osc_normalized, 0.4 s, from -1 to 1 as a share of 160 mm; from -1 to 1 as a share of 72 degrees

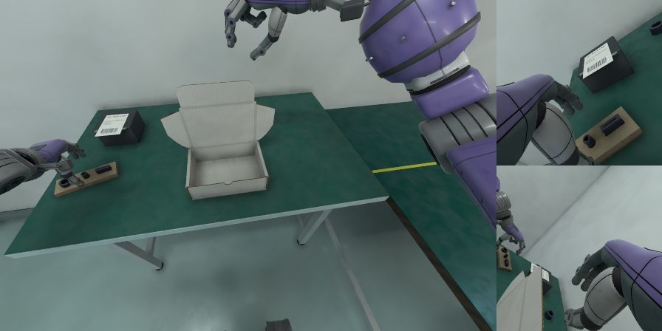R 596 -70 331, 31 41 -86, 24 84 49, 35, tips 15 22 124, 24 72 125, 6 72 125, -10 41 66. L 556 403 72, 22 12 -97, -94 -26 -24, 76, tips 15 -1 124, 24 -92 125, 7 -92 125, -10 -40 66. Base. Camera 176 -12 458, 63 -10 -77, -16 -99 0

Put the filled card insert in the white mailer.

[0.000, 0.000, 0.000, 0.000, 0.000, 0.000, 0.26, 0.000, 0.000, 0.000, 0.000, 0.000, 0.000, 0.000, 0.000, 0.000, 0.000, 0.000, 0.000, 0.082, 0.100, -0.158, -0.089, 0.152, 0.038, -0.58, 0.000, 0.000, 0.000, 0.000, 0.000, 0.000, 0.000, 0.000, 0.000, 0.000, 0.000, 0.000, 0.000, 0.000, 0.000]
